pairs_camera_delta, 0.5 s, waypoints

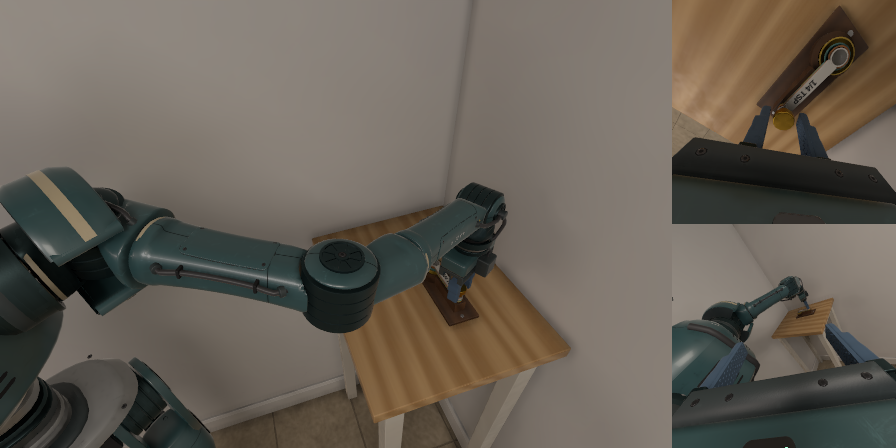R -323 275 130, 64 -45 63, 73 61 -31, 110. L 248 129 694, 7 77 64, 71 -49 50, 37. Base. Camera 631, -8 -76 -64

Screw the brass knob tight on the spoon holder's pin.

R: position x=+0 y=+0 z=+0 | L: position x=+0 y=+0 z=+0 rotation rx=-2.9 ry=-32.9 rz=-27.2 grip=-21 | base forward=+0 left=+0 turn_left=+0.0
